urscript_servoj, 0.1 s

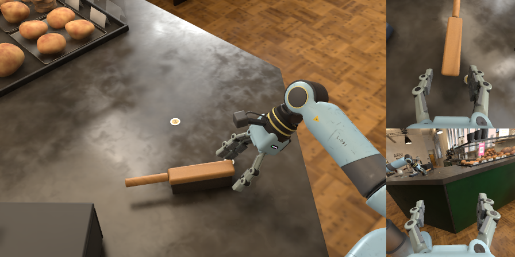R joints 17 35 50 -59 92 -100, 473 -356 75, 34 94 -7, 93 -35 -13, 104. L joints -10 31 115 -5 -89 -111, 384 484 30, 32 53 -78, 86 -51 0, 76. Torso joints 623. Camera -24 981 826, 50 -48 -72, -70 -72 -1
servoj([0.2892, 0.6170, 0.8721, -1.0347, 1.5986, -1.7384]) # right
rq_move(0) # right
servoj([-0.1688, 0.5382, 2.0118, -0.0891, -1.5456, -1.9395]) # left
rq_move(69) # left
set_torso([0.623])

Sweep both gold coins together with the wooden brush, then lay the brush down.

servoj([0.2887, 0.6172, 0.8731, -1.0344, 1.5982, -1.7382]) # right
servoj([-0.1677, 0.5426, 2.0080, -0.0844, -1.5431, -1.9376]) # left
